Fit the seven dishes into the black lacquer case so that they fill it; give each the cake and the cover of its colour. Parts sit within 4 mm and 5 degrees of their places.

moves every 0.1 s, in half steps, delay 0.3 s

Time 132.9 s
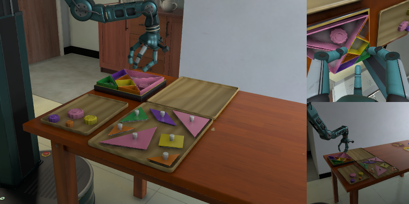C524 R483607580456588484416453471060t500461653i533519653m467519652e428551583

R452512419510486491500t500505500i495497500m504498500
R445514406510484489500t500503499i496498499m502499499
R443516399513482488500t500505498i494496498m506496498
R443516399513482488500t500502500i499499500m501500500
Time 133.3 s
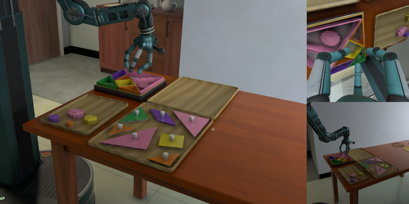C524 R478608571460591486417458464047t500468653i528516653m473516652e422554579

R442518401511482487500t500504499i496497499m504498499
R442518401508480488500i496498499
R443516399508480488500t500499501i501501501m499501501
R443516399508480488500t500497501
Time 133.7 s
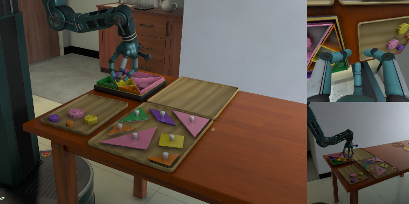C524 R466612550471595490419470450038t500473652i524514652m477514651e409559572

R445516399509480486500
R445516399509480486500
R443516399507480487500
R443518399505480487500
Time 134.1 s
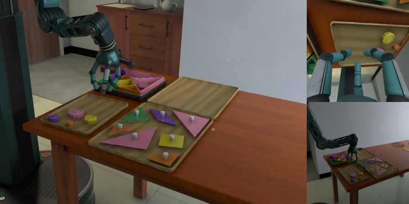C524 R455615531481598493424481438037t500473652i523513652m477514652e402560566

R445518404505482487500
R451516412504484489500
R464516434503486491500
R479516458502490494500
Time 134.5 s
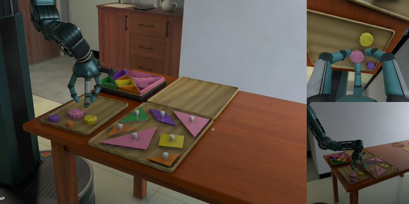C524 R441620507494600498433494426040t500471652i524514653m476514652e400558554

R490514481
R496508494
hold
hold
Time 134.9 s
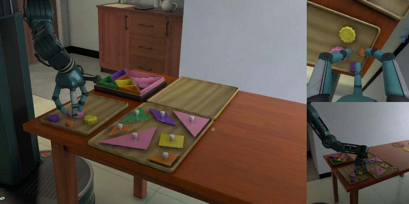C524 R434623494500600500440500420040t500471652i524514653m476514652e399552541

R500506500
R500514500
R503524499
R503532499
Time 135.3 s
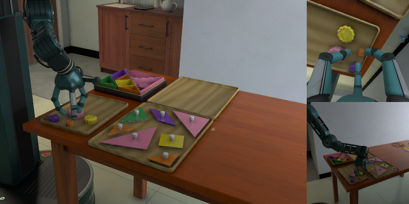C524 R434624494500600500440500420040t500471652i524514653m476514652e399551540

R500528500
R500516500
R500508500
hold
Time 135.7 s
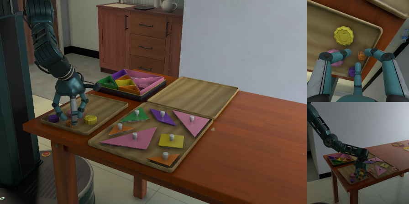C524 R434629494499600500440500420040t500471652i524514653m476514652e400550538

hold
hold
Rt500505500i495497500m504498500
hold
Rt500505500i495497500m504498500
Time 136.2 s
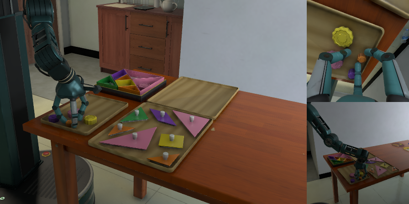C524 R434631494500600500440500420040t500471652i524514653m476514652e400549537

Rt500504500i497498500m504498500
Rt500503499i495497498m504498499
Rt500504499i494496497m505497498
R500494500t500504499i493496497m506497498
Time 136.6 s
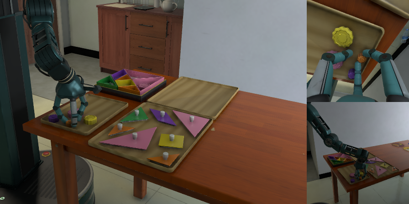C524 R434631494500600500440500420030t500476652i520511653m479512652e400549537

R500484500t500503499
R500472500
R500456500t500498501i501501500m501499500
R500452500i501501501
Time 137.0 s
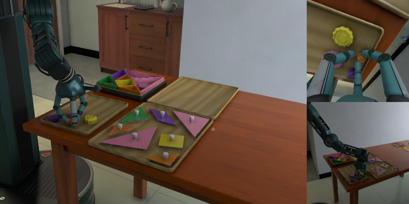C524 R434630494500600500440500420024t500481651i517510652m481511652e400549537

R501464504
R509480516500496500500
R521494535500488500500
R536500560500480500500m501499500
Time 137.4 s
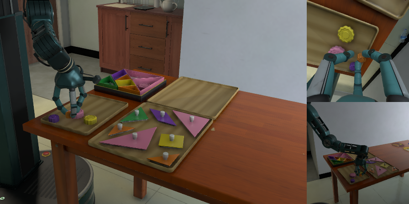C524 R434622494500600500440500420026t500480652i519511653m481511652e399551540

R551500584500474500500
R560500600500468500500
R562500607500466500500i499499499
R562500607501466498500
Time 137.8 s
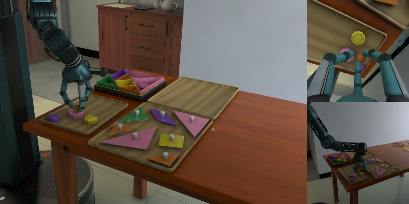C524 R440620504500600500449500414026t500480652i519511653m481511653e400554545

R562500605501466498500
R564500606502464501500i498499499m502499500
R563500608502464501500
R562498607503466499500
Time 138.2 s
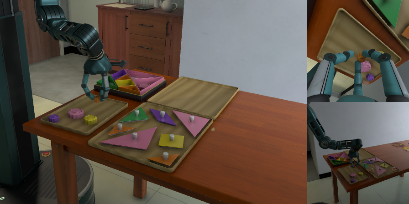C524 R453620526500600499472499404026t500480652i519511653m482511653e403558557

R562498607503466499500
R558498599503466499500
R553498589500470500500m501499499
R538500565500478500500
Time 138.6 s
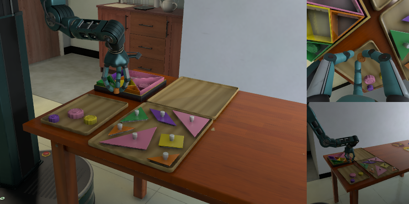C524 R467620549500600499498499400025t500480652i519511652m482510653e409558565

R523500538503488499500
R509500516503494499500m501499499
R502498505i498499500
R500498500
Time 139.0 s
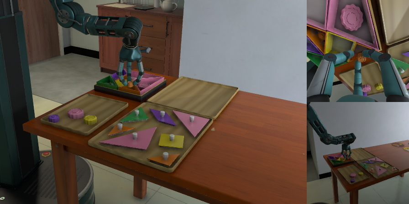C524 R477620566499600499518499402025t500480652i519511652m482510653e418555570

hold
Ri498499499
Ri498499499
hold
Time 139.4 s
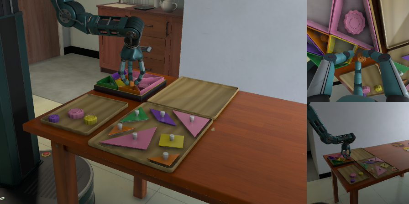C524 R478620567500600500519500402025t500480652i518511653m482510652e419555570

R499500497i498499499
hold
hold
hold
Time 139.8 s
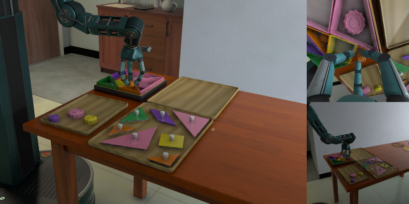C524 R478620567500600500519500402025t500480652i518510653m482510652e419555570

R502502501
R502506501
R502512501
R499516502
R502512501
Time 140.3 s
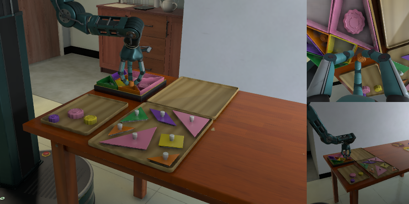C524 R478620567500600500519500402025t500480652i518510652m482510652e419555570

R500508500
hold
hold
R500500500t500496500i502501499m498501499
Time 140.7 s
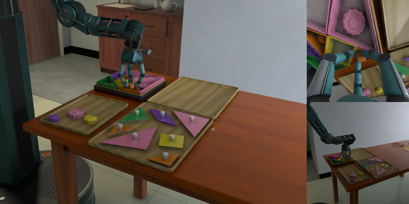C524 R478622567500600500519500402024t500480652i518510652m482510652e420555570

R500498500t500491500i507504500m492504499
R500496500i509505500m491505499
R500494500m494504500
R500486500i503502500m498501501
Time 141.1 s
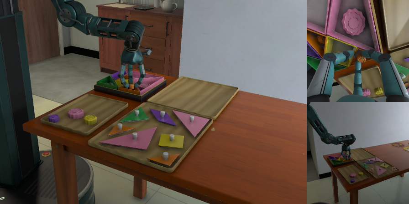C524 R478623567500600500519500402027t500478652i518511652m481511652e420555570

R500478500m500500501
R500482500
R499490502
R500496500
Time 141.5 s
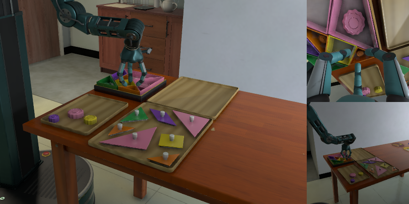C524 R478621567500600500519500402043t500471652i526515652m474515652e419555570

R500498500
hold
hold
R500500500502502501500t500496500i503501500m497502500
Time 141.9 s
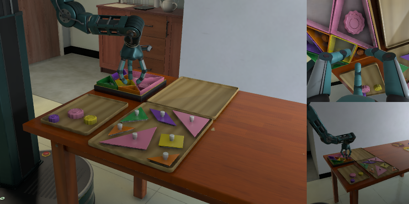C524 R478619567500600500519500402043t500471652i526515652m474515652e419555570

R497500501503506503500t500491500i507504500m492504500
R495500502508514507500t500486500i512507500m488507500
R492500506512520513500t500487500i512507500m488507500
R489500507515528518500t500491500
R487500508516534521500
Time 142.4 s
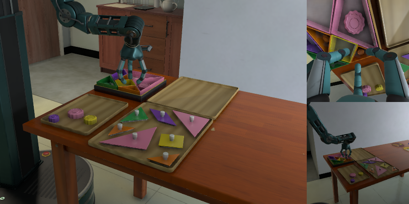C524 R478618567498600502516502401053t500465652i530517652m470517652e419555570

R486500510517536523500
R486500510518536526500
R487500508516532527500
R489502507511528523500
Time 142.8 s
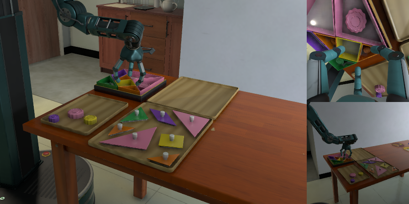C524 R475618570487598515493514401075t500454652i540523652m460523652e420554567

R492506506507518515500
R494512504506510508500
R497516501
R500518500
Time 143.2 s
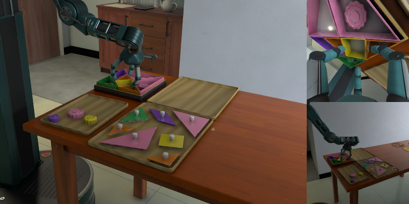C524 R472619572474592530468521408076t500454652i540523652m460523652e423552564

R501516498498500499500
R501512498
R503508499
R503504499
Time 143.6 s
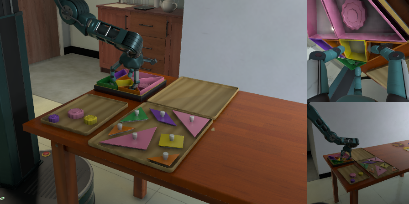C524 R471622572473591532465522409075t500454652i540523652m460523652e424551563

R505502498i503502501
hold
R504500499i504502502
R503496499i504503502
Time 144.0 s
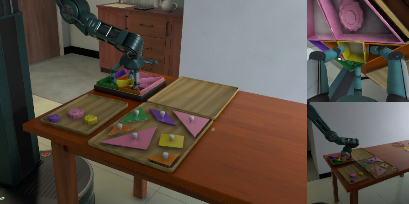C524 R472623572473591531465521409074t500454652i538522651m460523652e425550563

R500488500
R500480500i504502501
R500476500i500500499
R500474500i498499499
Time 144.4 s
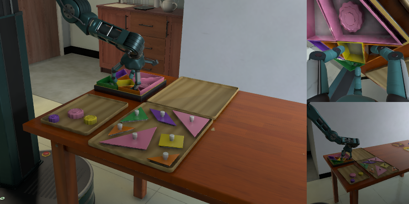C524 R473623571473591531465521409075t500454652i539523653m460523652e426549562

R497484501
hold
R500500500
hold
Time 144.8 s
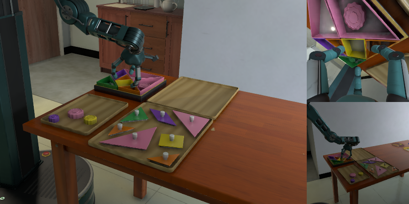C524 R473617571474591531465521409076t500454652i541524653m460523652e424551563

Rt500503500i497499500m502499500
R500500494501496498500t500505500i496497500m504498500
R501500485499492496500
R503502463498480487500t500502500
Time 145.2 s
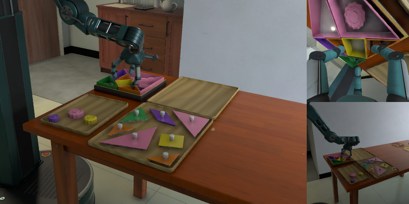C524 R473617571473591531465521409076t500454652i540523653m460523652e424551563

R504506440495466479500t500504500i493496499m506496499
R507508420492456474500t500501500i498499500m502499500
R507510409491448471500t500505499i494496499m506497499
R505510404490444473500t500499500i502501500m498501500
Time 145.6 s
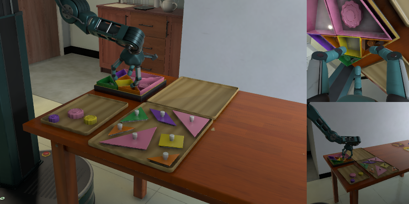C524 R473618566477593528476522405067t500458652i536521653m464521652e425550561

R500508404490440475500
R494508404487438476500
R488508409487438478500
R481504410487436483500
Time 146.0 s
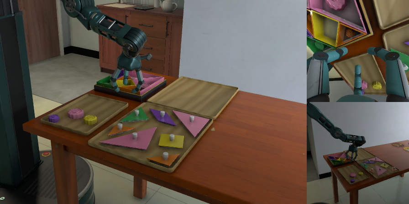C524 R474620545488598514518516403060t500461652i533519652m467519652e431543553

R472502413488432485500
R461502418493430491500
R453500424494430498500
R445500429497430501500
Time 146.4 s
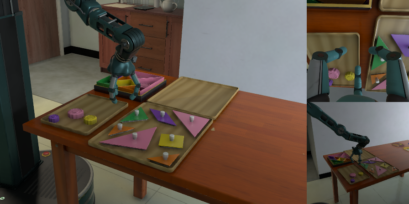C524 R471621525499600502562503422064t500459652i535520652m465520652e434536545

R436502437499430502500
R427504448499432502500
R426504458497436501500
R437508473497450501500
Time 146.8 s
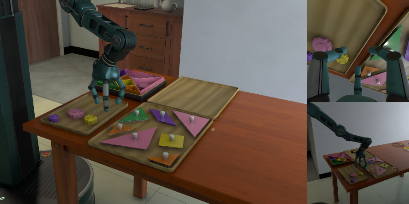C524 R459621509501600501593499463065t500459652i535520652m465520652e430537542

R459510485497466501500
R479510493498482499500
R495508496
hold
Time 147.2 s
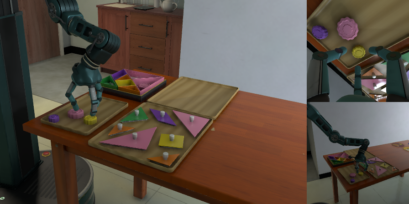C524 R445623501500600501600500504065t500459652i535520652m465520652e418547546

R500502500
hold
hold
R500506500
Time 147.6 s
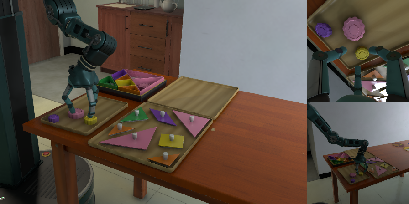C524 R444624500500600500600500509065t500459652i535520652m465520652e416549547

R499512502
R499524502
R499532502
R500526500
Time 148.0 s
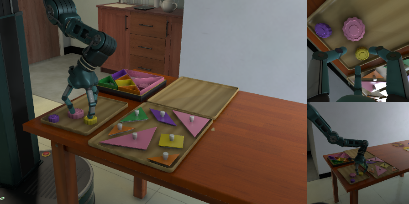C524 R443624500500600500600500509065t500459652i535520652m465520652e416549547

R501516498
hold
hold
R500500500
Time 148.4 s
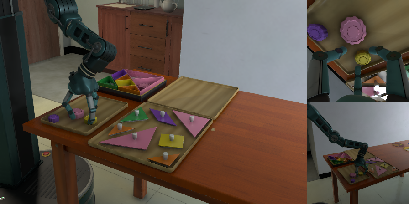C524 R443630501500600500600500509065t500459652i535520652m465520652e418548546

hold
Rt500502500i498499500m502499500
Rt500505500i496498500m504498500
hold
Rt500505500i496498500m503498500
Rt500504500i496498500m503498500
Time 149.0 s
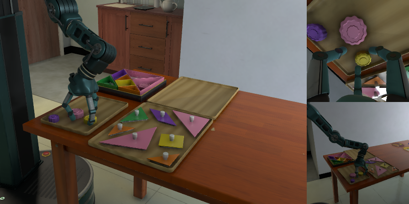C524 R443631501500600500600500509065t500459652i535520652m465520652e418547545

Rm503498500
Rt500501500i499499500m501500500
Rt500504499i495497499m505497499
R500498500
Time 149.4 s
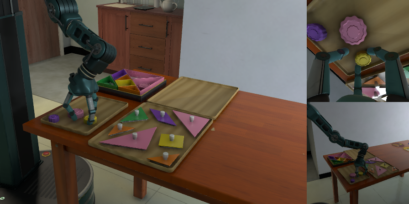C524 R443631501500600500600500509053t500466652i530517652m469518652e418547545

R500490500t500504499i494497498m505497499
R500482500m505497499
R500466500t500497501i500500501m501499500
R499454502m501499501
R501458503
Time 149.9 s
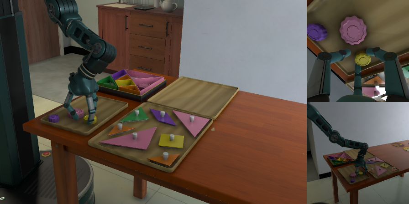C524 R443630500500600500600500509047t500470651i528516652m471517652e418548546

R501470509499496502500
R510484525499486502500i499499499m502499500
R517496548502476501500
R527500573500462500500
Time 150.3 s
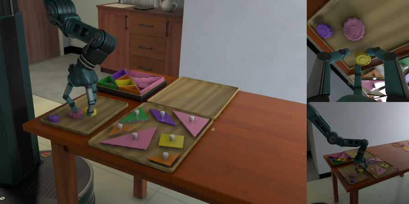C524 R443623501500600500600500509049t500468652i529517653m471517653e415550548

R533500592500452500500i498499499
R535500604500448500500m502499499
R536500606501448498500
R536500606503448499500
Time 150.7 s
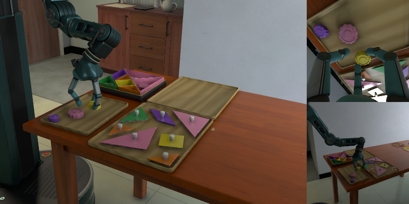C524 R447620510500600500597500526049t500468652i529517653m472516653e413554556

R537500605502448501500
R537500605500448500500i498499500
R537498605501448498500
R536498606503448499500
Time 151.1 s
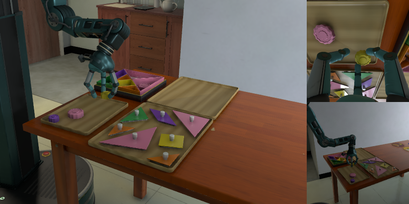C524 R455620533500600500579500561049t500468652i529517652m472516653e409559570

R535498604502450501500
R531500592502456501500i498499499
R526500575503464499500
R519500549503476499500
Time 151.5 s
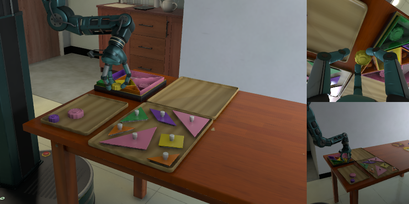C524 R463620556500600500550500587048t500468652i528516653m472516653e407561579

R510500525502488501500
hold
Ri498499500
R500500500501500498500m501499499
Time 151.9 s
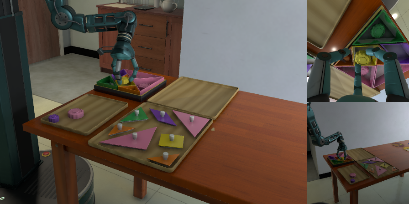C524 R469620572500600500524500597048t500468652i528516652m472516653e408560584

hold
hold
hold
hold
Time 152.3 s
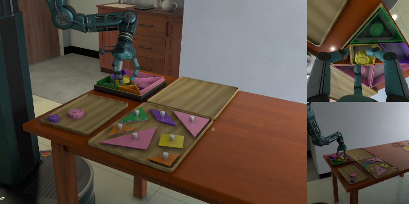C524 R470620573500600500523500597048t500468652i528516653m472516653e408560584

R500504500
R500510500
R499514502
R499512502
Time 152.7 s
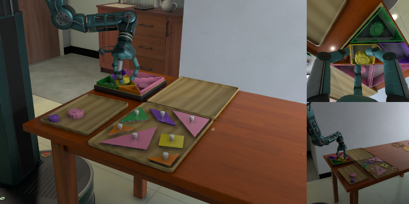C524 R470620573500600500523500597048t500468652i528516653m472516652e408560584

R500508500i499500499
hold
Rm501499500
hold
